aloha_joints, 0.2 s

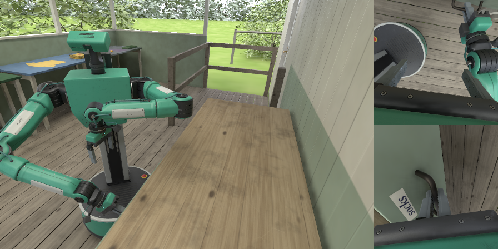R joints 70 25 -104 88 -98 18 90, 605 62 685, 22 74 -64, -39 -54 -75, 10. L joints 94 20 -89 114 95 -91 148, 444 -6 921, -1 0 -100, 80 -60 -1, 110. Torso joints 534. Base. Camera 1298 106 1493, -84 28 -47, 31 95 3
[1.646, 0.341, -1.547, 1.997, 1.659, -1.588, 2.582, 1.00, 1.227, 0.438, -1.814, 1.542, -1.706, 0.319, 1.565, 0.09, 0.534, 0.000, 0.000, 0.000]

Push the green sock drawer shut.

[1.646, 0.342, -1.547, 1.999, 1.659, -1.587, 2.582, 1.00, 1.226, 0.391, -1.800, 1.489, -1.684, 0.324, 1.545, 0.00, 0.535, 0.000, 0.000, 0.000]
